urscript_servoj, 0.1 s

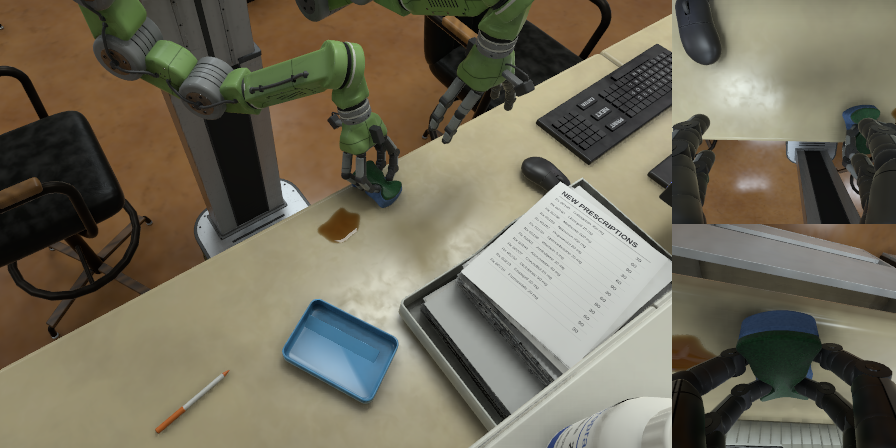R joints -39 -1 56 67 126 123 70, 522 102 30, 41 9 -91, -22 98 0, 31, tips 18 -28 145, 18 20 144, -18 17 144, -18 -19 144. L joints 7 27 89 1 71 -160 154, 579 264 175, 0 0 -100, 0 -100 0, 126, tips 18 74 147, 18 -74 147, -18 -74 147, -18 74 147. Torso joints 843. Camera 993 -305 845, -44 29 -85, 55 84 0
servoj([-0.6876, -0.0172, 0.9727, 1.1707, 2.2060, 2.1401, 1.2299]) # right
rq_move(192) # right
set_thumb([0.018, -0.028, 0.145]) # right
set_index([0.018, 0.020, 0.144]) # right
set_middle([-0.018, 0.017, 0.144]) # right
set_ring([-0.018, -0.019, 0.144]) # right
servoj([0.1299, 0.4760, 1.5467, 0.0243, 1.2387, -2.8008, 2.6792]) # left
rq_move(0) # left
set_thumb([0.018, 0.074, 0.147]) # left
set_index([0.018, -0.074, 0.147]) # left
set_middle([-0.018, -0.074, 0.147]) # left
set_ring([-0.018, 0.074, 0.147]) # left
set_torso([0.843])

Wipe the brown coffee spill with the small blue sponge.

servoj([-0.6722, -0.0136, 1.0239, 1.1582, 2.1672, 2.2061, 1.1759]) # right
rq_move(251) # right
set_thumb([0.018, -0.017, 0.143]) # right
set_index([0.018, 0.004, 0.139]) # right
set_middle([-0.018, 0.003, 0.140]) # right
set_ring([-0.018, -0.004, 0.140]) # right
servoj([0.1296, 0.4755, 1.5478, 0.0238, 1.2388, -2.8010, 2.6796]) # left
